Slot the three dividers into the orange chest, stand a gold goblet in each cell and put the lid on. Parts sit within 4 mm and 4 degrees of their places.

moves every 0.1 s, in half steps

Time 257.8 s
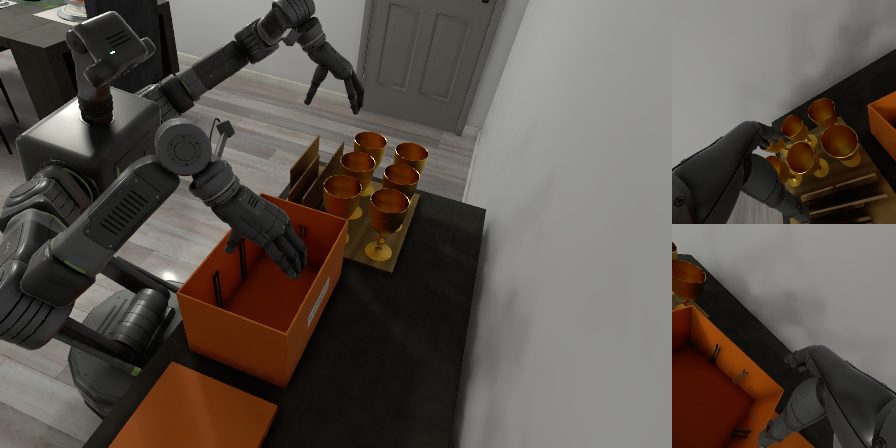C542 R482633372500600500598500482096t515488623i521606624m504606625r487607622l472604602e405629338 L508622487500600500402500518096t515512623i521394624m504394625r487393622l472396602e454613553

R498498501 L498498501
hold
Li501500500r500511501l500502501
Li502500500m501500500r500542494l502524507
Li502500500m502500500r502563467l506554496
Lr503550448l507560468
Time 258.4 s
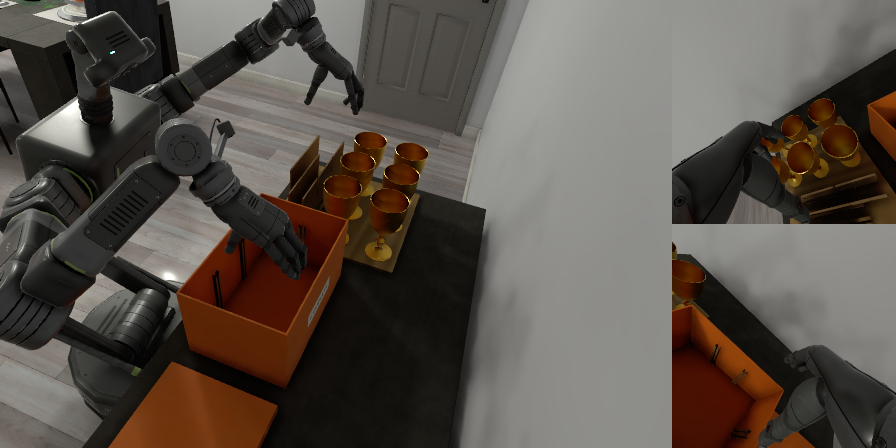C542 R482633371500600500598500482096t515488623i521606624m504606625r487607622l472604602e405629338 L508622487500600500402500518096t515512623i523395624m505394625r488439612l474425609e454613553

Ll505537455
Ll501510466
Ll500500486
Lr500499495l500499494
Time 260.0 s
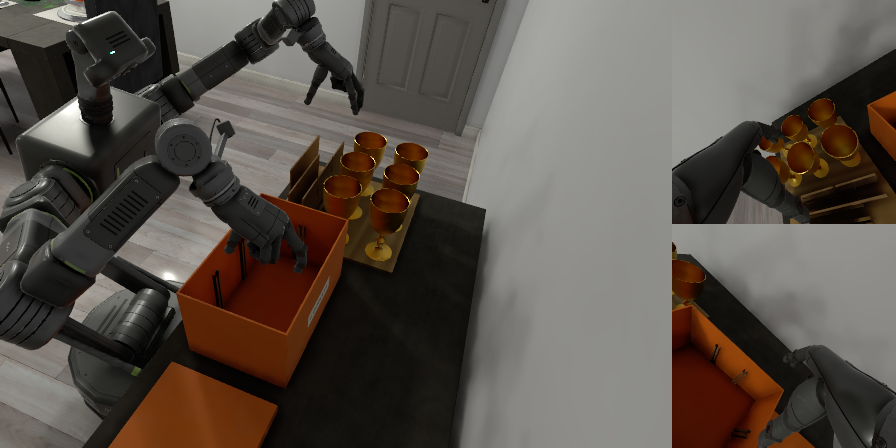C542 R482633371500600500598500482096t515488623i523606624m506606625r490540566l479539560e405629338 L508622487500600500402500518096t515512623i523394624m506394625r490460566l479461560e454613553

Re493490499
Re490486498 L496498502e495486504
Re490488498 Le496488506
Re488484498 Le494484507
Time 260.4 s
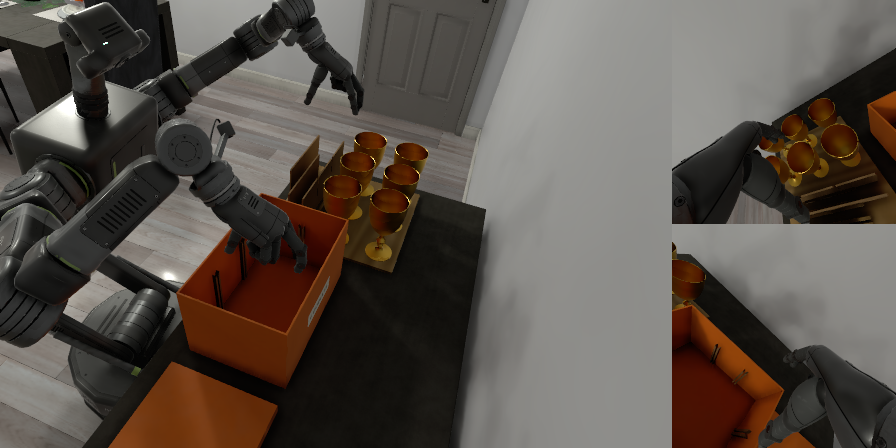C542 R482633372500600500598500482096t515488623i523606624m506606625r490540566l479539560e403627338 L508622487500600500402500518096t515512623i523394624m506394625r490460566l479461560e453611554

Re486480497 Le494482507
Re486478497 Le492480508
R498500501e484476498 Le492478508
Re484476498 Le492476508
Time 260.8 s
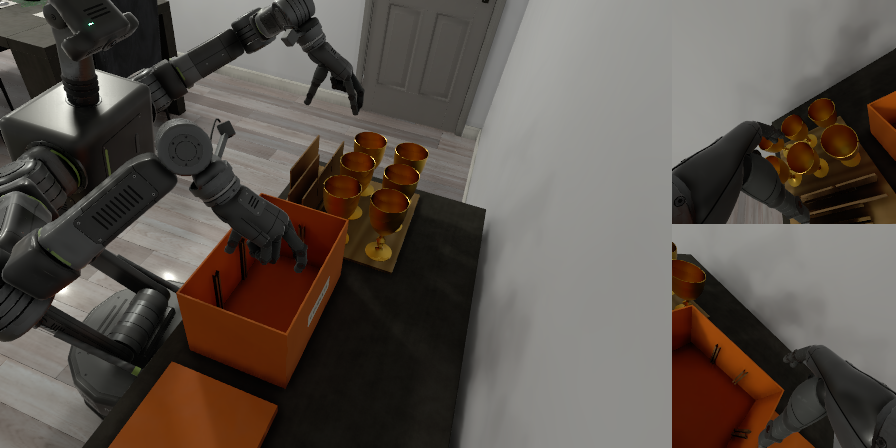C542 R482633372499600500598500482096t515488623i523606624m506606625r490540566l479539560e400622337 L508622487500600500402500518096t515512623i523394624m506394625r490460566l479461560e451607556

Re484472498 L498500501e492474508
Re484472498 Le492474508
Re484472498 Le492474508
Re486472497 Le492474508
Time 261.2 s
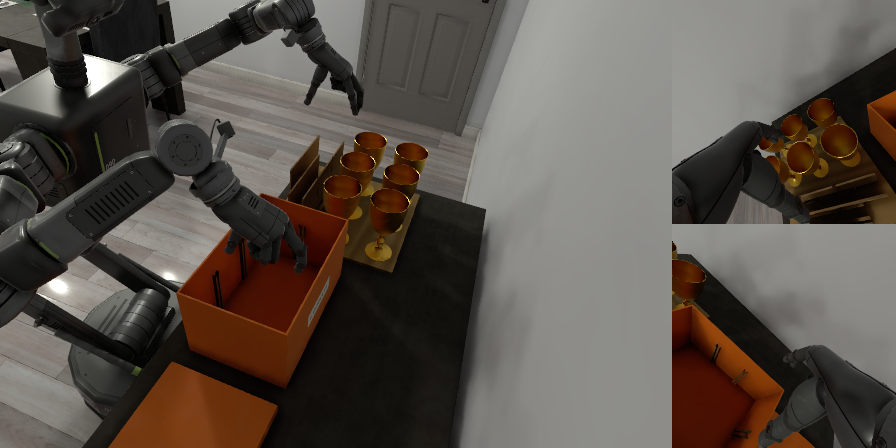C542 R482633372500600500598500482096t515488623i523606624m506606625r490540566l479539560e397617337 L508622487500600500402500518096t515512623i523394624m506394625r490460566l479461560e450601557

Re487472499 Le492474508
Re487472499 Le494476507
Re487470499 Le494474507
Re487468499 Le494470507
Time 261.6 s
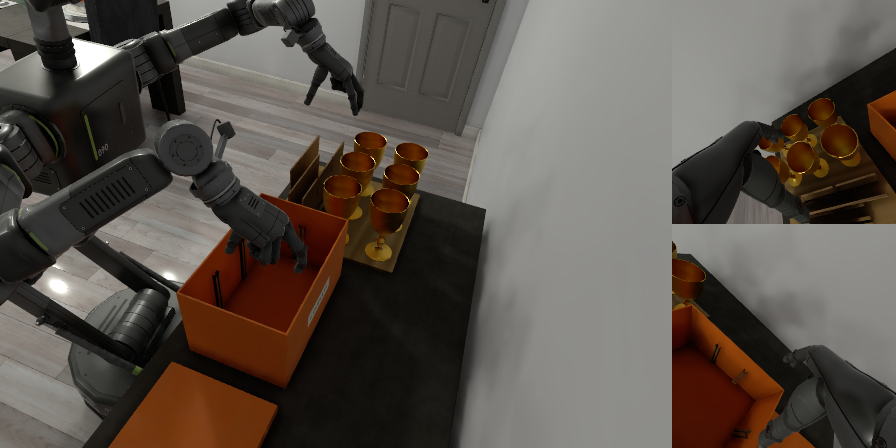C542 R482633372500600500598500482096t515488623i523606624m506606625r490540566l479539560e394611336 L508622487500600500402500518096t515512623i523394624m506394625r490460566l479461560e448596559

R498498501e487466499 L498498501e494468507
Re488466498 Le494468507
Re488466498 Le494470507
R496498502e491468499 Le496472506
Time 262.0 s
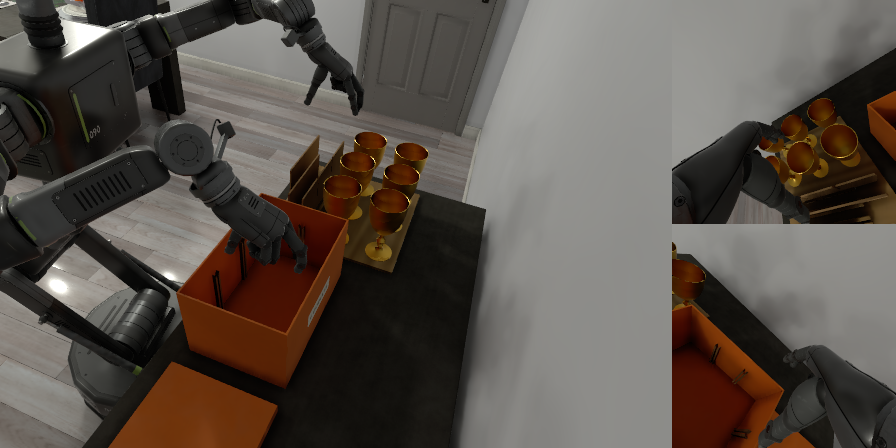C542 R482633372500600500598500482096t515488623i523606624m506606625r490540566l479539560e392604336 L508622487500600500402500518096t515512623i523394624m506394625r490460566l479461560e447590560

Re491468499 L497498503e496472506
Re493468499 Le498470505
R498498501e494470501 Le497472503
Re496474500 L498496501e499478503
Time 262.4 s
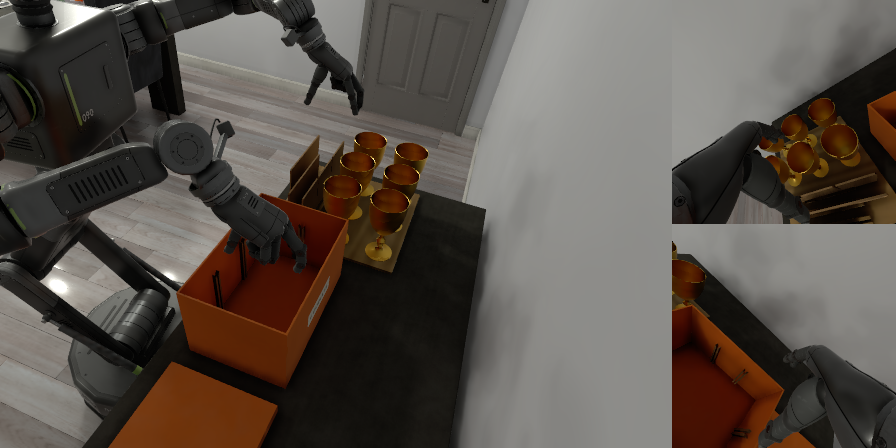C542 R482633372500600500598500482096t515488623i523606624m506606625r490540566l479539560e390598336 L508622487500600500402500518096t515512623i523394624m506394625r490460566l479461560e446584561

Re497480499 Le501482502
hold
R498496501e498486501 Le500488500
Re500488500 Le500490500
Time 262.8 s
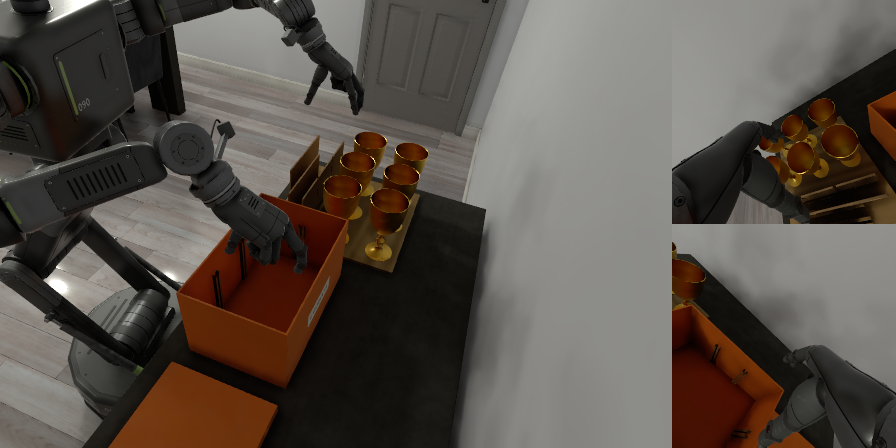C542 R482633372500600500598500482096t515488623i523606624m506606625r490540566l479539560e390594336 L508622487500600500402500518096t515512623i523394624m506394625r490460566l479461560e446581562

hold
hold
hold
hold
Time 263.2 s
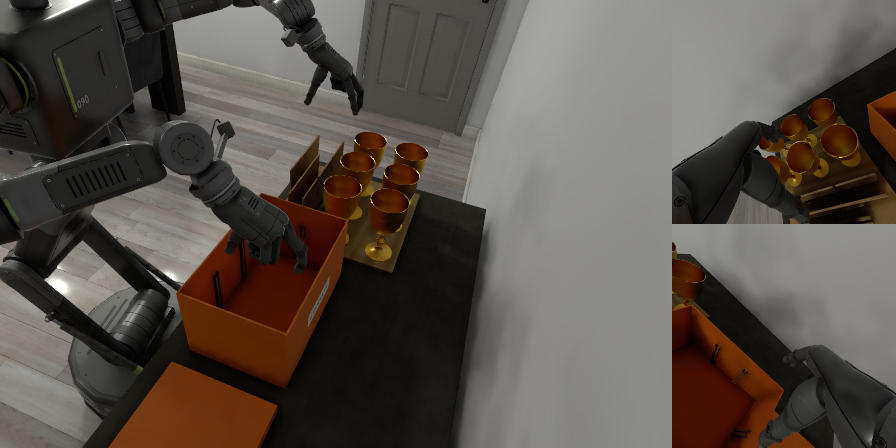C542 R482633371500600500598500482096t515488623i523606624m506606625r490540566l479539560e389593336 L508622487500600500402500518096t515512623i523394624m506394625r490460566l479461560e446580562

hold
B499499497
B497496485
R496496502 B493492467
B490488451
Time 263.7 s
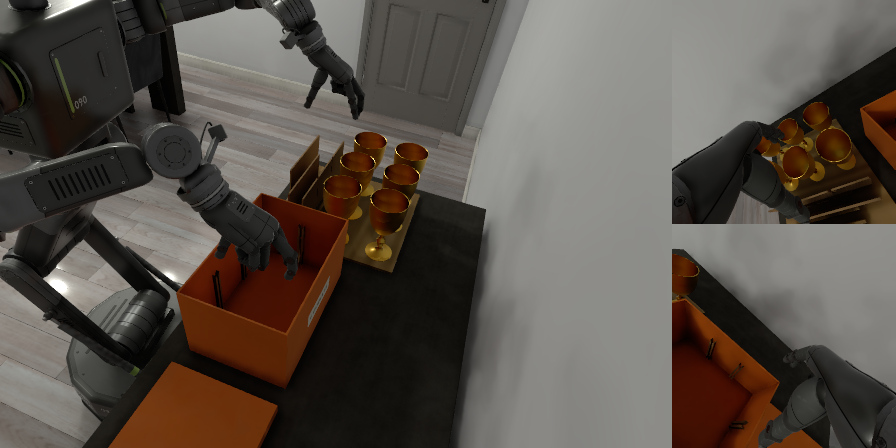C542 R476633366499600500597501477096t515488623i523606624m506606625r490540566l479539560e382593334 L508622480499600500403500523096t515512623i523394624m506394625r490460566l479461560e449580557

B488486442
B487485439
B488486443
B491489456
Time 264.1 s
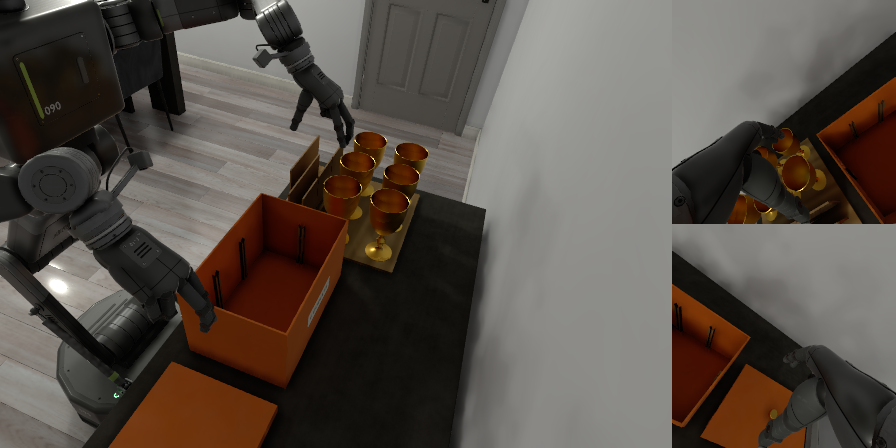C542 R452633344500600500593500462096t515488623i523606624m506606625r490540566l479539560e352593328 L501621452500600500407500538096t515512623i523394624m506394625r490460566l479461560e457580535

B495494475
hold
hold
hold
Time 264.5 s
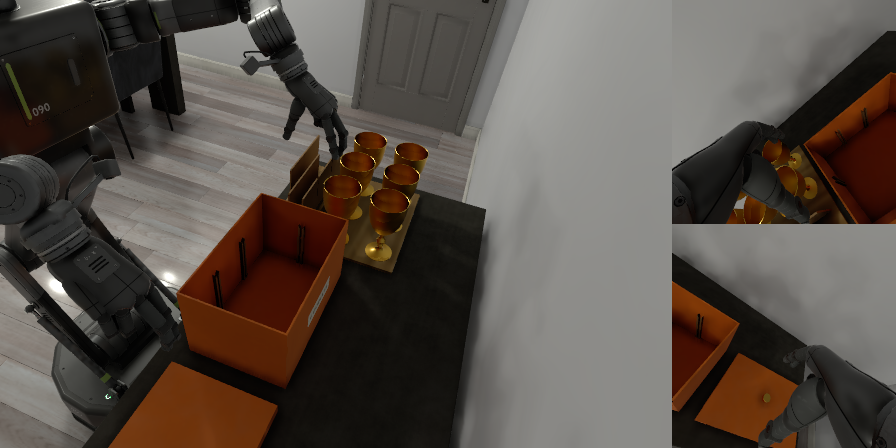C542 R443633338500600500590500457096t515488623i523606624m506606625r490540566l479539560e345593327 L498622442500600500410500543096t515512623i523394624m506394625r490460566l479461560e458580530

hold
hold
hold
hold
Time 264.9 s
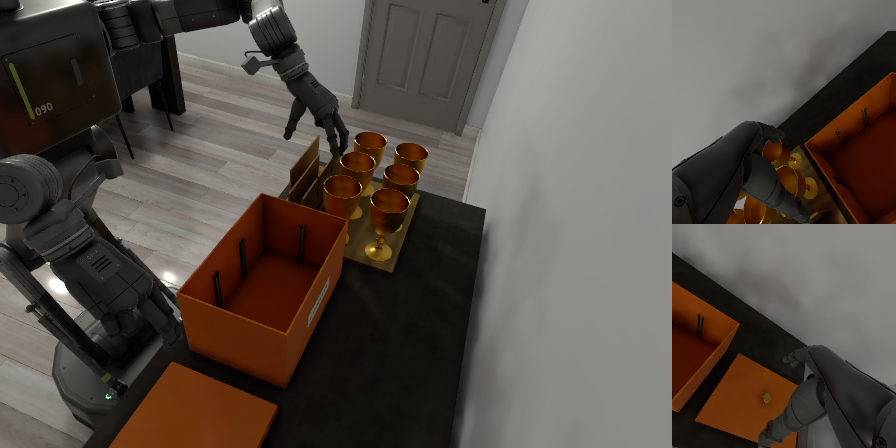C542 R443633337500600500590500457096t515488623i523606624m506606625r490540566l479539560e344593327 L498622442500600500410500543096t515512623i523394624m506394625r490460566l479461560e458580530

hold
hold
hold
hold
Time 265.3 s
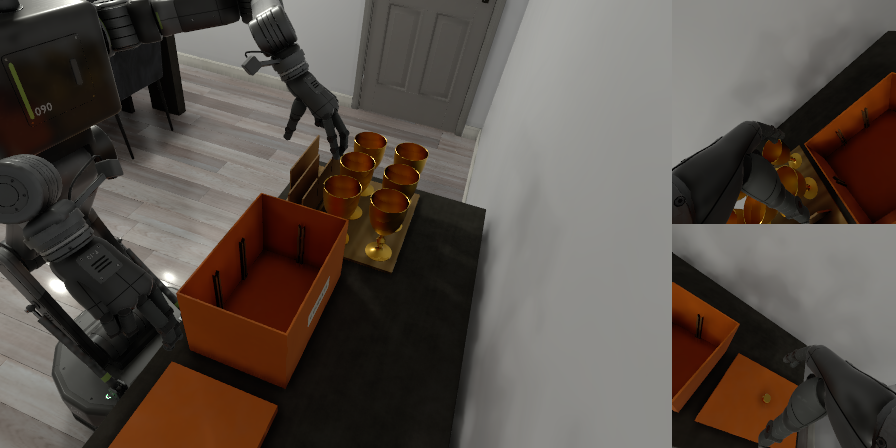C542 R443633337500600500590500457096t515488623i523606624m506606625r490540566l479539560e344593327 L498622442500600500410500543096t515512623i523394624m506394625r490460566l479461560e458580530

R499492483500508500500t500505501i500492501m500495500 L501506523t500495501i500508501m500505500
R499486463500516500500t500510501i500486501m500489500 L506516550499498498500t500490501i500514501m500511500
R503480442500524500500t500511501i500486500m500488500 L512526580498496496500t500489501i501514500m500512500
R505476430499528498500t500513500i501489500m500488500 L516532598498496496500t500487500i501511500m500512500
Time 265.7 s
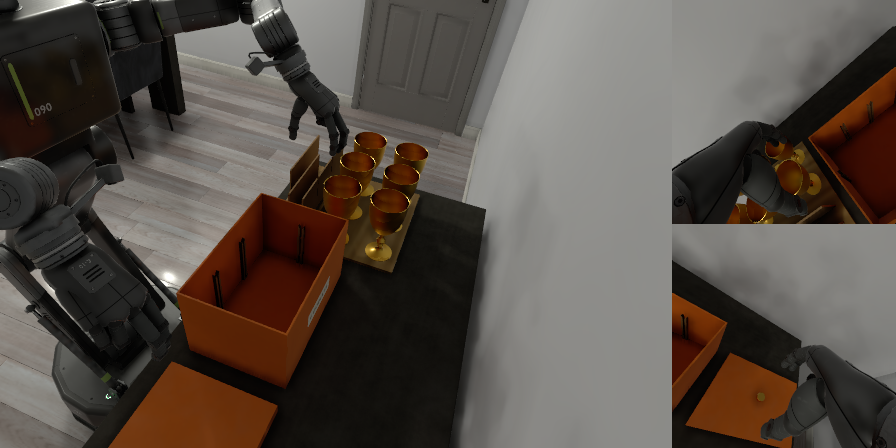C542 R443631331500600501586501449082t515497624i523592625m506596625r490540566l479539560e345593327 L499625449501600500409501542082t515503624i523408625m506404625r490460566l479461560e456583537

R504474424499532498500t500512500i501489500m500488500 L518536608498496496500t500488500i500512500m500512500
R504476429498532501500t500512500i500494500m500488500 L519536605498496496500t500488500i500513500m500512500e459526583
R503480440498526501500t500506500i500495500m500495500 L518536603498494496500t500487500i500512500m500512500e455520578
R503486457500518500500t500504500m500496500 L518538603498494496500t500489500i500512500m500512500
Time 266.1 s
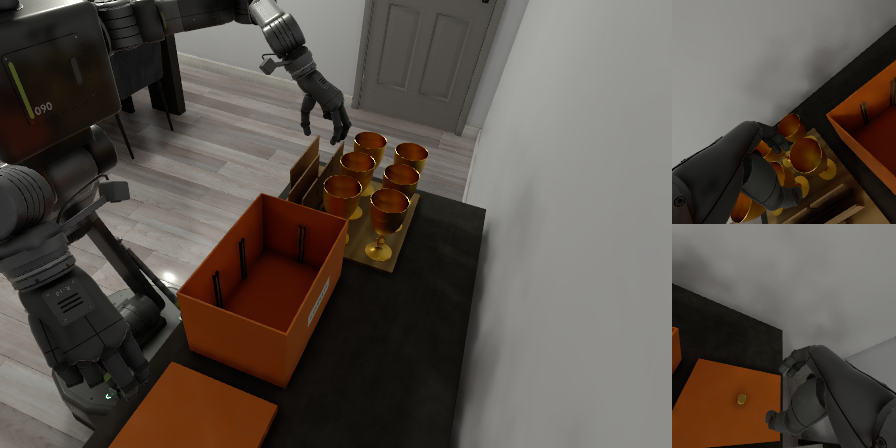C542 R444627317500600500574500432057t515511624i524582625m506583625r490540566l479539560e348591328 L504632470503600499408504539051t515488624i524423625m506419625r490460566l479461560e449588554

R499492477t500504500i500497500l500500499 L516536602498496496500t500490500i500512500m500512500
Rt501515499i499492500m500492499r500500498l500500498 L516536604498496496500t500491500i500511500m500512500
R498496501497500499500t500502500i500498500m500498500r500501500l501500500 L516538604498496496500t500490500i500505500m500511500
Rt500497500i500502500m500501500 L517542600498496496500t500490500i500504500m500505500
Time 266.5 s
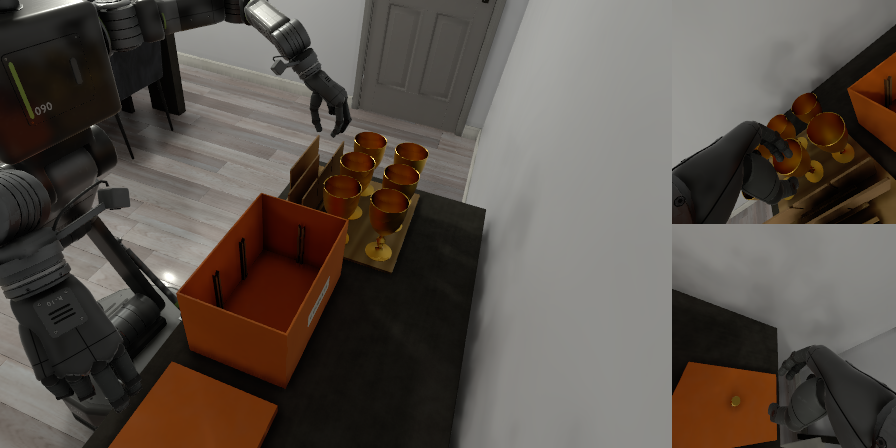C542 R444626314500600500571500429042t516520624i523576625m506577625r490540565l479539559e348591328 L507640490506600497407506537025t515475624i524436625m506434626r490460566l479461560e438593567

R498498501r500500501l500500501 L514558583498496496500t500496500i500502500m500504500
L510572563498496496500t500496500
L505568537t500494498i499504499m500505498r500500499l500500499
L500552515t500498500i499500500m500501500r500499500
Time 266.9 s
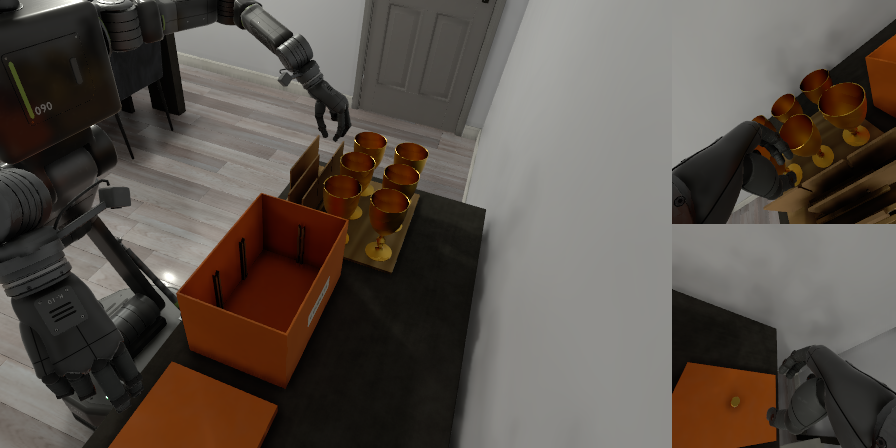C542 R445626314500600500571500429052t515514624i524580625m506580625r490540566l479539560e348591328 L510653504508600497406509534014t515468624i524439625m506439625r490460566l479461560e431596573

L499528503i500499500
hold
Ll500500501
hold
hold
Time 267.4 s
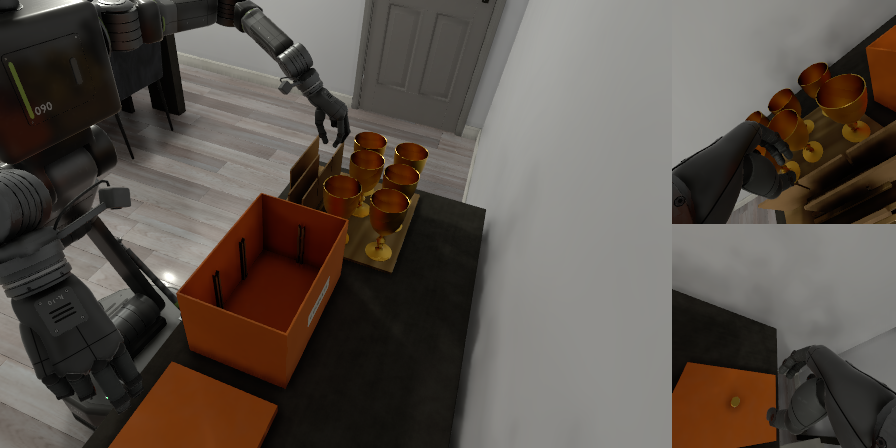C542 R445626314500600500571500429052t515514624i524580625m506580625r490540566l478539560e348591328 L510657504508600497406509534015t515468625i524438625m506439625r490459566l478461560e432597573

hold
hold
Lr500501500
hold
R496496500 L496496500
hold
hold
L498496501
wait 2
